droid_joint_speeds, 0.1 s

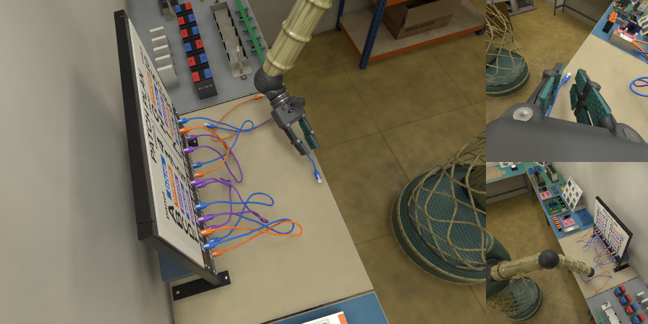R joints 128 33 -7 94 35 -71 32, 684 -355 908, -10 86 -50, 99 12 0, 25. Torso joints 632. Base. Camera 981 39 1757, -11 -46 -88, -89 43 -12

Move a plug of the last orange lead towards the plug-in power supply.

[-0.04, -0.33, -0.14, -0.46, -0.90, -0.47, -0.41, 0.78, 0.001, 0.000, 0.000, 0.00]
